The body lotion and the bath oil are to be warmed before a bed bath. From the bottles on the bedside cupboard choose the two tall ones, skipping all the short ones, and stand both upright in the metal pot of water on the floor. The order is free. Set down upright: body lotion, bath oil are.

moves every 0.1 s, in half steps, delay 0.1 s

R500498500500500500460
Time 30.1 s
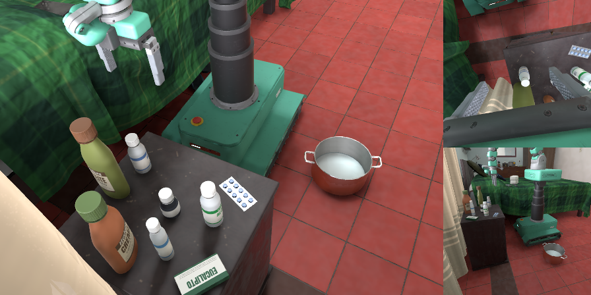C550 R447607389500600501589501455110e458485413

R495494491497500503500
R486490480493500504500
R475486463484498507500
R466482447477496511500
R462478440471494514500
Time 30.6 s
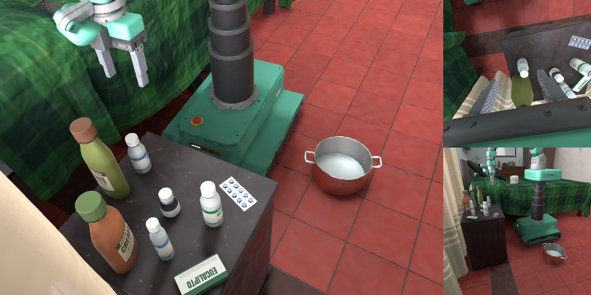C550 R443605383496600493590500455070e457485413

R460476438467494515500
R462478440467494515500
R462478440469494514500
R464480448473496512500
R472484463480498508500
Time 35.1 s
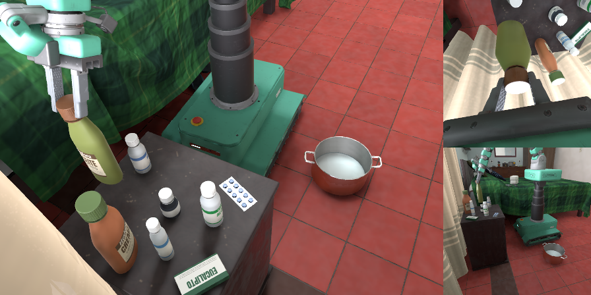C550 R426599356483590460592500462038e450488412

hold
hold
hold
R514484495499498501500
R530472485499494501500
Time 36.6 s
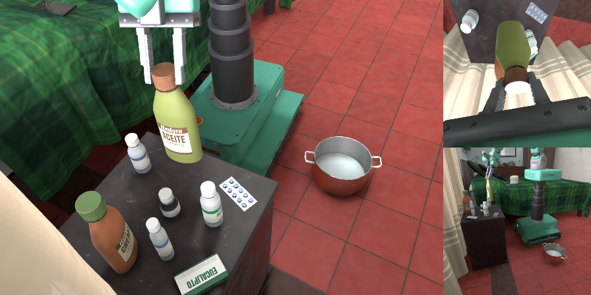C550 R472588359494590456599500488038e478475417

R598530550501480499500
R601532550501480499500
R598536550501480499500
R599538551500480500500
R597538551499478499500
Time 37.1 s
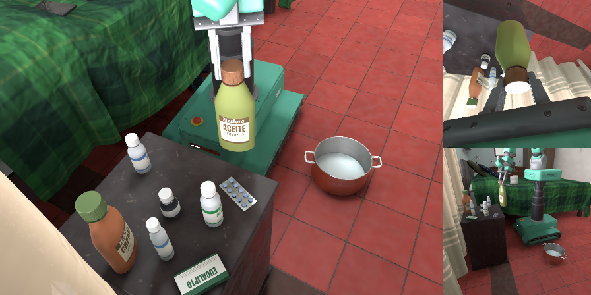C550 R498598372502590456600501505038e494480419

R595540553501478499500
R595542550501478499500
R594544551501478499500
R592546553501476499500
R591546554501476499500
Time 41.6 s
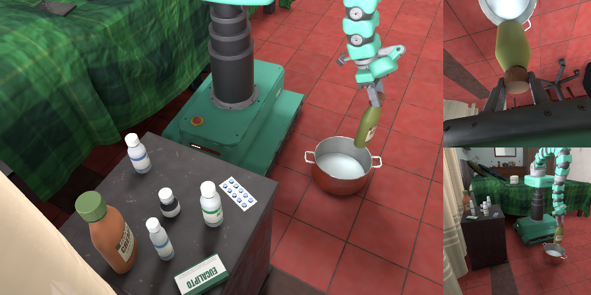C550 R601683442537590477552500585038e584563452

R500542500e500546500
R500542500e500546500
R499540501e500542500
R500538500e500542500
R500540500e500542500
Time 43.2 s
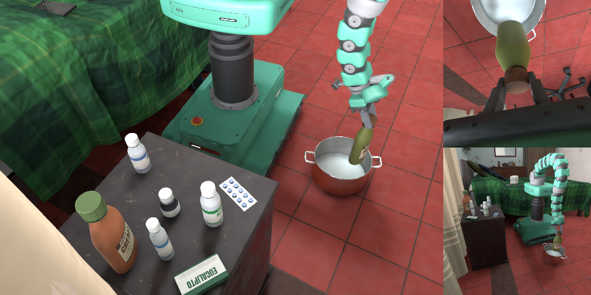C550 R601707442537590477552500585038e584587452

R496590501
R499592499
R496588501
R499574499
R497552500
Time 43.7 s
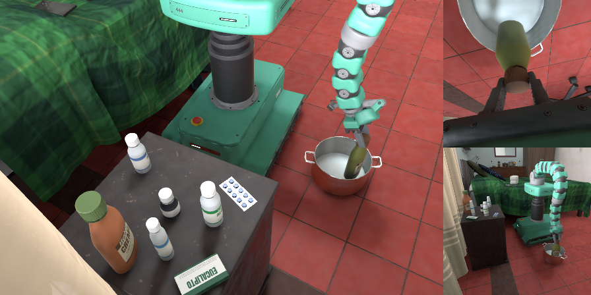C550 R601731442537590478552500585038e584611453

R497534500
R497520500
R497516500
R499510501
hold
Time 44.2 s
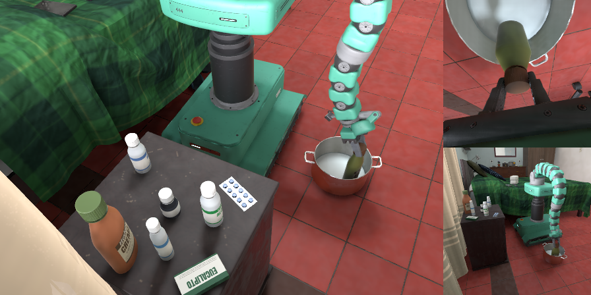C550 R601741442538590477552500585038e583621453

hold
R497504500500500500526
R497500500
hold
hold
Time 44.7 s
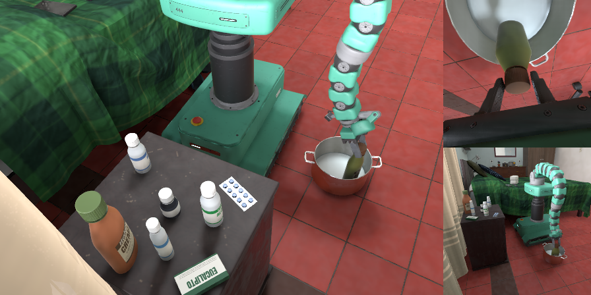C550 R601741442538590477552500585063e583621453

hold
hold
R497482503
R491462503
R476440495500504500500
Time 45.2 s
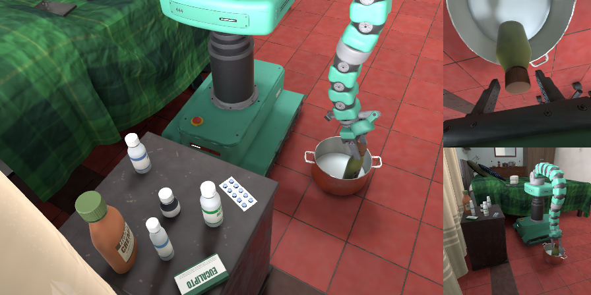C550 R601740443538590477552500585064e583620453

R465422484500508500506
R452418471500512500500
R443420461500514500500
R434422455501518501500
R436422448500520500500
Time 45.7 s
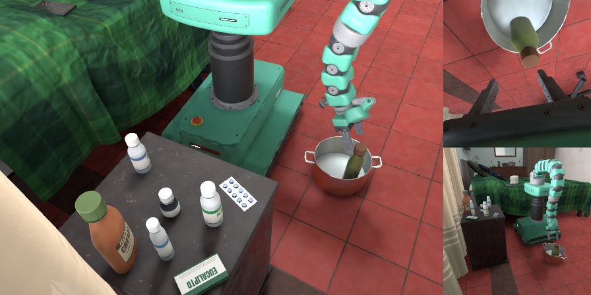C550 R591723438536590475557500582070e578602446

R430428448500520500500
R430430442500522500500
R426432443500522500500
R429430441500522500500
R428432442499522501500
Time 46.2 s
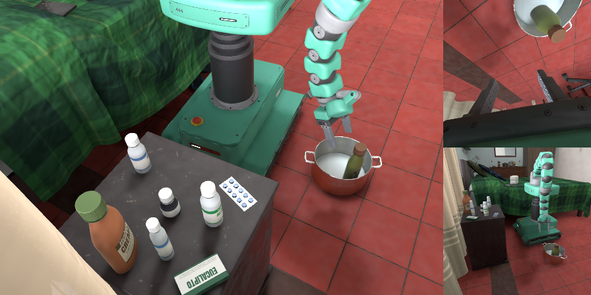C550 R573704425531590469571500570070e561584430

R426432441499524501500
R428432439499524501500
R426434441500524500500
R426432441499522499500
R425432442497522500500
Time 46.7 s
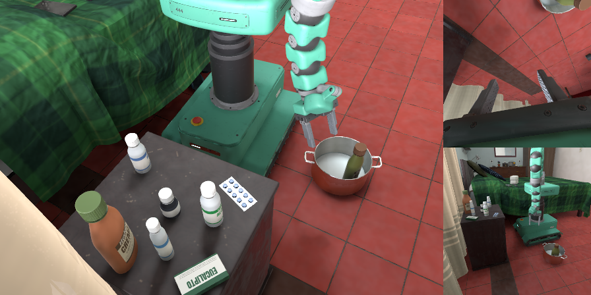C550 R552684408523590462585500552070e541565419

R426432441499522501500
R425434442499522501500
R425432439497522500500
R423432441499522501500
R423432441499522501500
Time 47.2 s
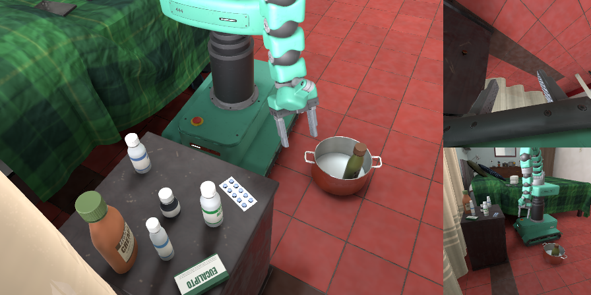C550 R532667393516589457594500534070e521547415

R425432442497520500500e426440501
R422436445499520501500e429442502
R422434442499520501500e443444505
R422438445499518501500e453450506
R420438441499518501500
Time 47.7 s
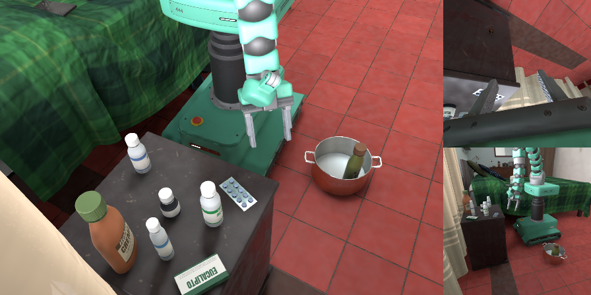C550 R514652379509589454598500518070e502531415

R423440441499518501500
R420440441499518501500
R420442443499516501500
R422442442499514501500
R419444442499514501500
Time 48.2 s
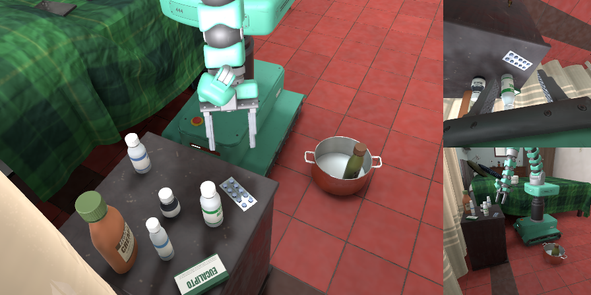C550 R493636364501588453600500502070e489520416

R420444441499514501500
R422446445499514501500
R422444442499514501500
R422446445499514501500
R422444442499512501500
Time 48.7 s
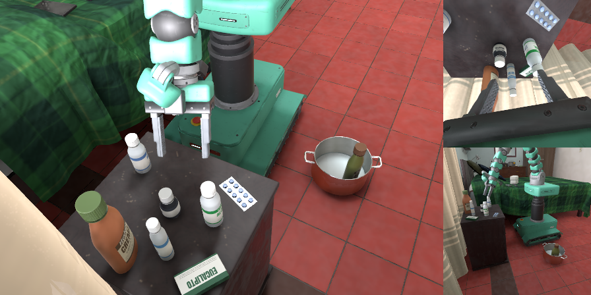C550 R470620346494588453599500488070e478513414

R419444442499512501500
R419442442499512501500
R426446446499510501500
R436454454499508501500
R448464464497506500500
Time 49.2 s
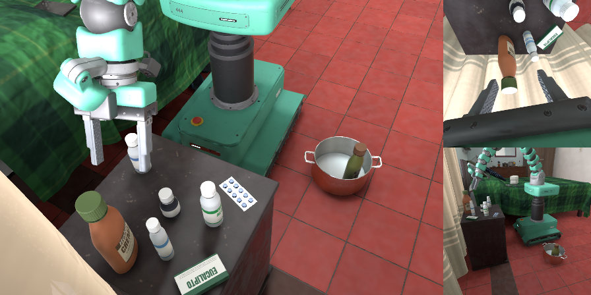C550 R449606330489588454597500478070e468511408

R465474475497504500500
R482486490
hold
hold
hold
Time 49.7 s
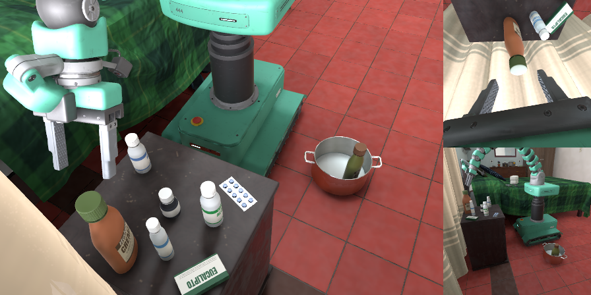C550 R441601324488588453597500475070e463512406

hold
hold
hold
R501498501
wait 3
R500506494
R499518487
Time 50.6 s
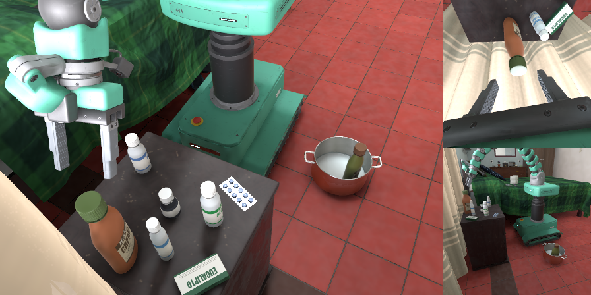C550 R441601324488588453597500475070e463512406

R496534479
R495542474
R495544474
R493538479
R495530483
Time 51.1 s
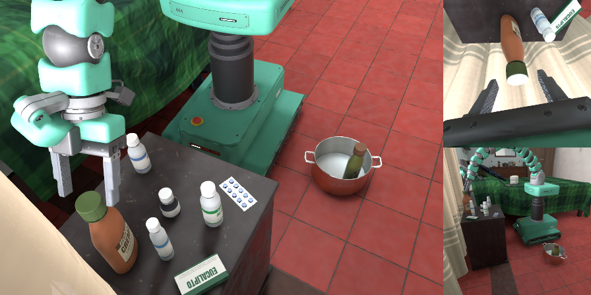C550 R440610319488588454597500475070e462520400

R496518487499500501500
hold
R500500500
R501496501500500500465
hold
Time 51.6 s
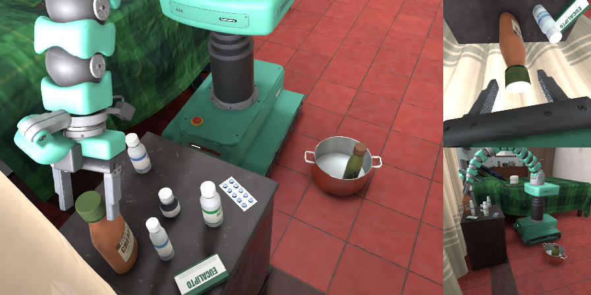C550 R440616316488588453597500475070e461525397

hold
hold
R501496501
R501486501
R501472501
R500450500
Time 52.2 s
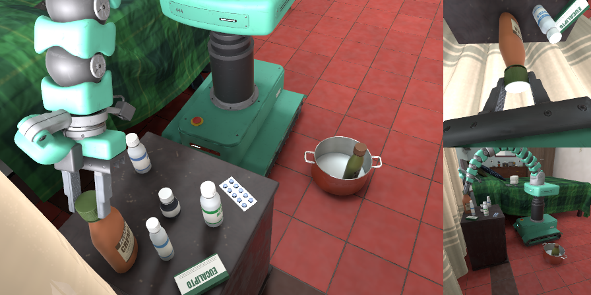C550 R440615316488588454597500475039e461525397

R500436503
R500440503
R501456501
R500478500
hold
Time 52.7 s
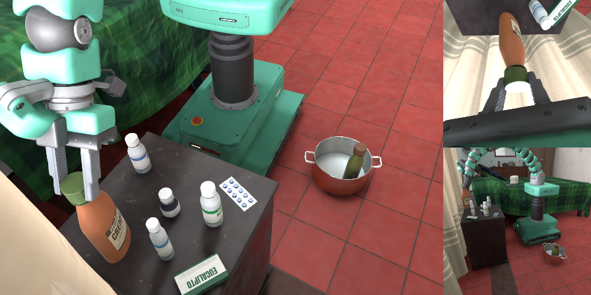C550 R440603316488588454597500475039e462518400

hold
R501494501
hold
hold
hold
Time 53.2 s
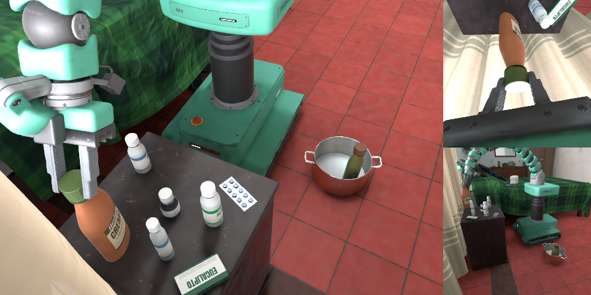C550 R440602316488588454597500475039e462517400

R504484516
R508470531
R516452551
R527444566500500500500
R542440576500498500500
R558450580500494500500
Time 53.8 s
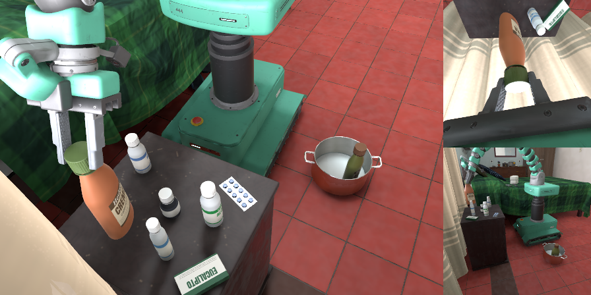C550 R443594326488587453597500475039e465507409

R573468582501490499500
R583480575501488499500
R592496570501486499500
R598508567503486500500
R596516560503484500500
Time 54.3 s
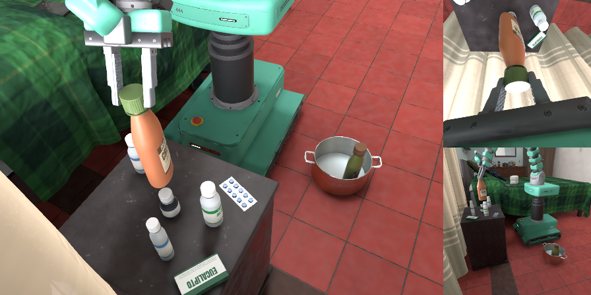C550 R462588346492587452599500483039e477494427

R598522556501482499500
R597526557501482499500
R599526554500482500500
R598532556501480499500
R598534553501480499500
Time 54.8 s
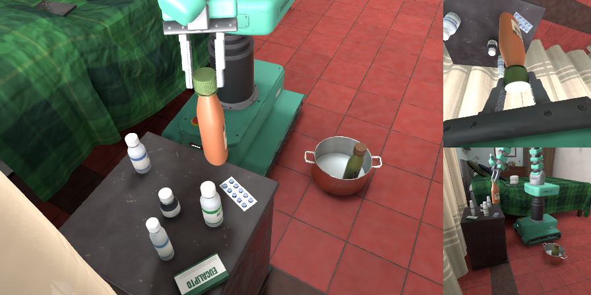C550 R487594362498587451600501498039e491493436

R597536554501478499500
R598536550500478500500
R597542551501478499500
R597544546501478499500
R595548547501476499500
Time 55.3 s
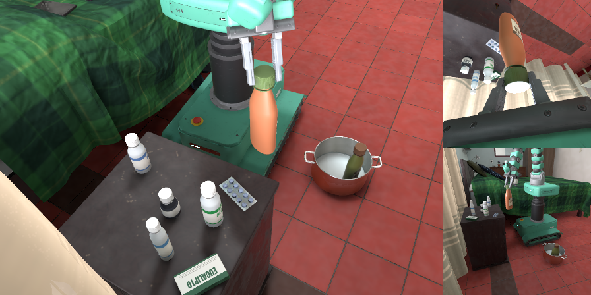C550 R512605375507587452599501516039e503496440

R592550547500476497500
R594550546500478497500
R591552546500478500500
R590554547500476500500
R588554548501476499500
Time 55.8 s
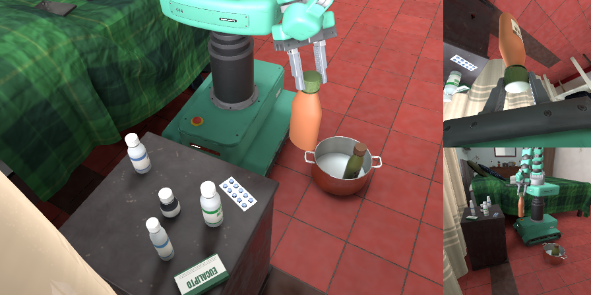C550 R536619387517587454593501536039e516505439

R590554547500476497500
R587556550501478499500
R585556551501478499500
R584556555500476500500
R580558557499476499500
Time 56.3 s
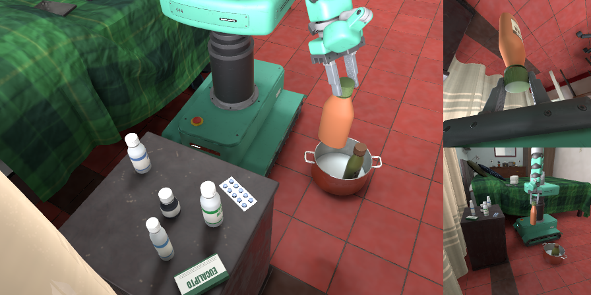C550 R559635400526588460584500554039e533518437

R578558561500478497500
R572558566501478499500
R569558569500478500500
R564558575500476500500
R559558579500476497500
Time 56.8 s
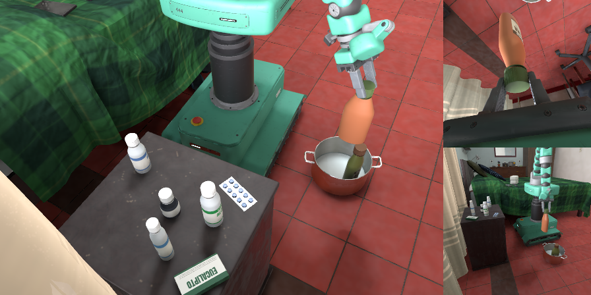C550 R577650415533588465572501569039e552533440

R552558583500478497500
R547556586501478499500
R539558587500478500500
R532562588500478500500
R521568588501478499500
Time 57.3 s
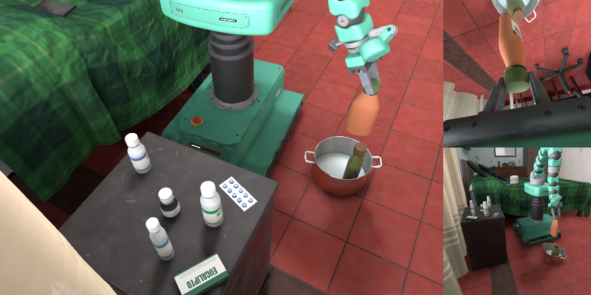C550 R592668439540588473555501583039e568549450

R507576579501482499500
R495584566500486500500
R483592555500490500500
R481592532500494500500
R481588515
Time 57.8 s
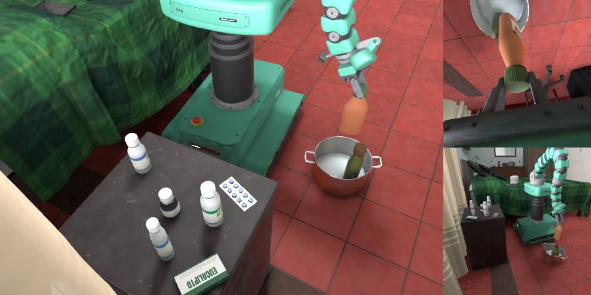C550 R593690459544587479542500591039e579574459

R489568505
R493544501
R497520497e492524486
R499504499
hold
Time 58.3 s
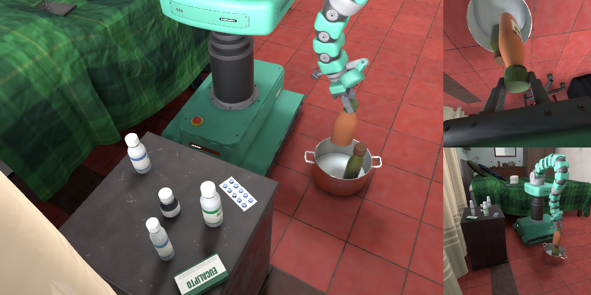C550 R591706461544588480541500591039e580592458

hold
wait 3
R499498499
hold
hold
hold
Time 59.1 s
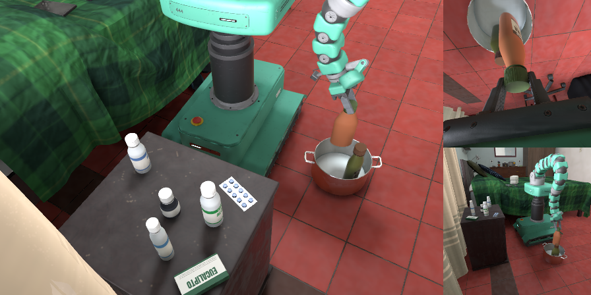C550 R591706460544588480541500591039e579592457

R499512501
R499530501
R497552500
R496570499
R499588499
R499592499
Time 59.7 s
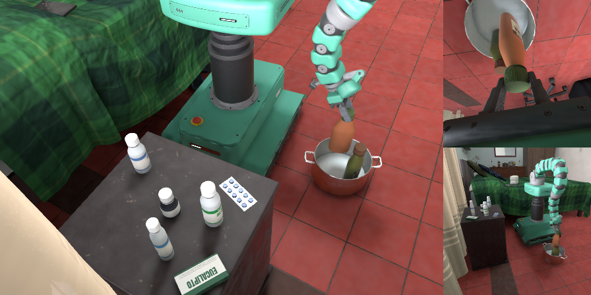C550 R590718460544588480541500591039e580604458

R496582499
R499570499
R497552500
R500530500
R497520503
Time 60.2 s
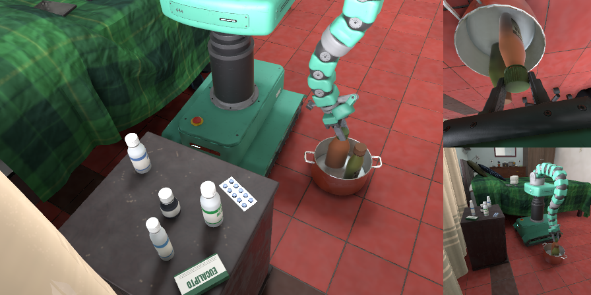C550 R590740460544588480541500591039e580624463

R500516500
hold
hold
R503506497
hold
